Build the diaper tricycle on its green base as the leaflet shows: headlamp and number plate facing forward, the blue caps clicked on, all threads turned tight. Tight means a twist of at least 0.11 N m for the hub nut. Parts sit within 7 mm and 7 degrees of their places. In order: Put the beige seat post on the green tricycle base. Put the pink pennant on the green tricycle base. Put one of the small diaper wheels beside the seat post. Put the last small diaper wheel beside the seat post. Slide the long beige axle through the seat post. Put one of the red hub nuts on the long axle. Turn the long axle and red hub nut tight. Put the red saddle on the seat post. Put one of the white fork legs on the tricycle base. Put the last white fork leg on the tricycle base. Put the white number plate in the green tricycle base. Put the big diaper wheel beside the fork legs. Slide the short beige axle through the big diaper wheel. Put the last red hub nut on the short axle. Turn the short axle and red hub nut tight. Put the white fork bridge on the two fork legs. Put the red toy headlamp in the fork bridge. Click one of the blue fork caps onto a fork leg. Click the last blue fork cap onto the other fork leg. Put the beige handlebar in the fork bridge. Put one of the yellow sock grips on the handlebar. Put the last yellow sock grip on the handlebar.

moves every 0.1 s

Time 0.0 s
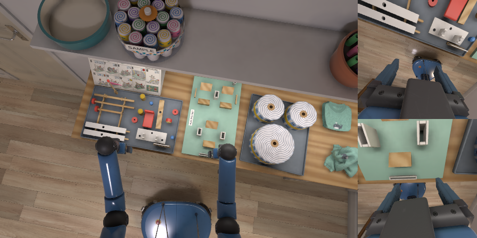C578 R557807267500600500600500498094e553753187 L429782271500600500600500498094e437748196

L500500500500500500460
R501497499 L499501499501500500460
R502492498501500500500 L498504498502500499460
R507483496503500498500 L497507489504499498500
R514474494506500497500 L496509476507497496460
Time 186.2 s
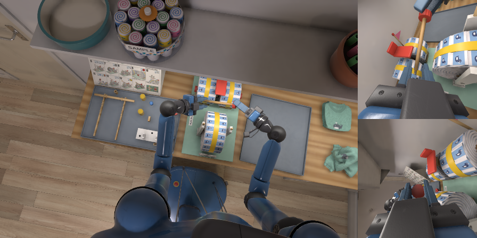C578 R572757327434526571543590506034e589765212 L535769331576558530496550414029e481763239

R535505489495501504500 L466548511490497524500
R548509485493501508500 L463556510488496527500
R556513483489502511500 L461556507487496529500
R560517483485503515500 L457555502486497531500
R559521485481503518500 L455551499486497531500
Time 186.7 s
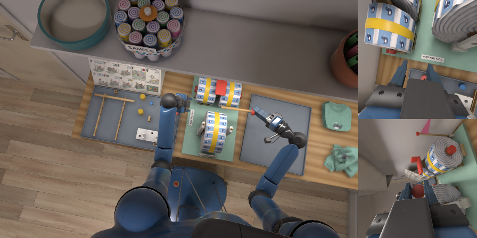C578 R598762319432527568526596488034e594764214 L514797335536592516483524404052e483761248

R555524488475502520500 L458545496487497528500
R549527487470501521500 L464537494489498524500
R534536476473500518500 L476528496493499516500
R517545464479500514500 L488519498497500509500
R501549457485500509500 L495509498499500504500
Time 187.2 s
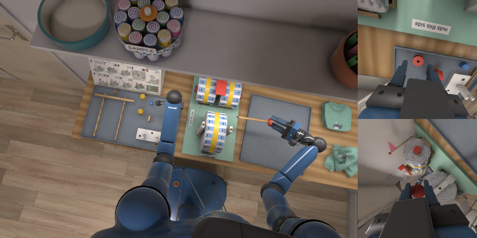C578 R620781307423531556494584446034e606761219 L498816333501600500482500402052e485759254

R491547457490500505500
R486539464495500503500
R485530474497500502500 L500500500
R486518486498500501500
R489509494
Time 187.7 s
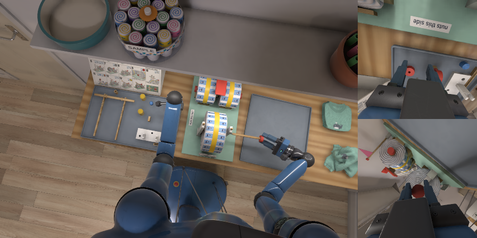C578 R613799290421531553488577437034e598764210 L497817332500600500482500402052e485759254

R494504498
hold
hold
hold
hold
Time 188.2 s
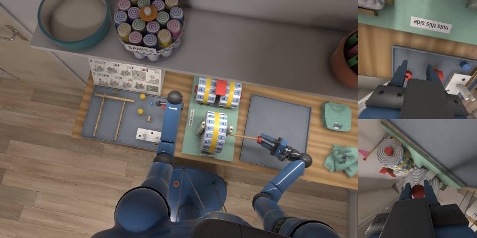C578 R612800290421532553489577437034e597764210 L497817333500600500482500402052e485759254

hold
L497498502
L494496505
L486495509499500500500
L478496513
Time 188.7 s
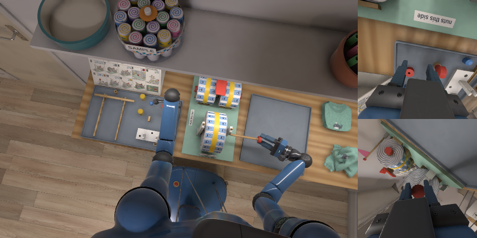C578 R612800290421532553489577437034e597764210 L493815335500600499482499402052e484758256

L472497515
L470500515
L477504512501500500500
L487506508
L494504503
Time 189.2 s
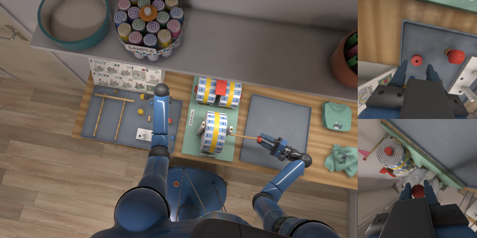C578 R611800290421532553489577437034e597764210 L481817342500600500482500402052e480755262

hold
hold
hold
L500500500
hold
hold
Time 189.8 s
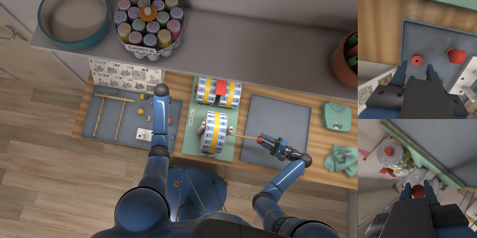C578 R612800290421532553489577437034e597764210 L481817342500600500482500402052e480755262

L500508500
L501516500
L501520501500499499500
L500520501
L499515500
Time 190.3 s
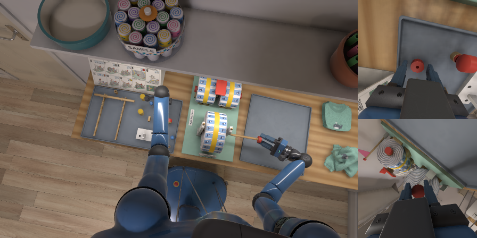C578 R612800290421532553489577437034e597764210 L481826342501600499483499402052e480755263

L500508500501500500460
L500502500501500500460
L500500499500500500460
hold
L500500500
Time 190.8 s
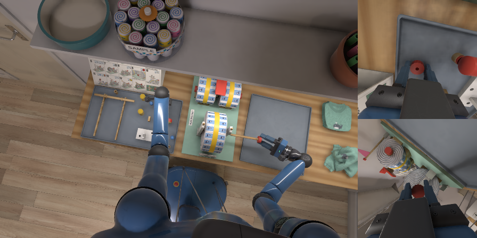C578 R612800290421532553489577437034e597764210 L481827342501600500483500402035e480755263

L500500500500500500461
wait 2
R499499500
R496499500 L500497500
R492500501 L500493500
R489500502 L503487502500500498500
